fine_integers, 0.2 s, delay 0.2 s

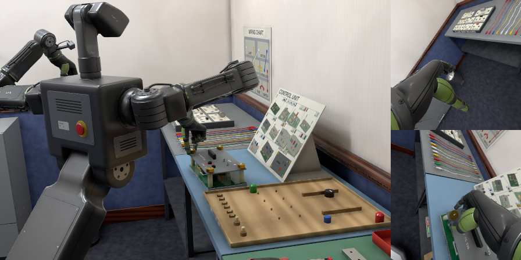R 449 -17 82, 0 0 -100, 98 19 0, 21, tips 15 21 125, 15 72 126, 6 43 74, -10 40 66, -22 39 60. L 300 501 321, -1 0 -100, -94 -35 1, 96, tips 15 12 123, 21 -106 124, 4 -106 125, -13 -107 122, -28 -104 102. Base. Camera -821 -1066 579, 75 61 -25, 62 -78 -5
44857,-1656,8229,20041,24177,65,2123,1510,2148,12480,1496,7217,12554,640,4327,7408,-1001,4008,6615,-2160,3868,5980,29971,50120,32098,25725,-17934,-38,9600,1506,1199,12308,2109,-10565,12424,399,-10619,12530,-1252,-10690,12154,-2813,-10437,10222,0,0,0

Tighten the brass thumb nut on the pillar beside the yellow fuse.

44861,-1675,8217,20045,24185,61,784,1522,3004,12386,1554,6275,12563,646,4359,7469,-1007,4011,6614,-2134,3862,5981,29968,50097,32107,25729,-17940,-30,9600,1506,1199,12309,2109,-10565,12424,399,-10618,12530,-1252,-10690,12154,-2813,-10437,10222,5,0,2
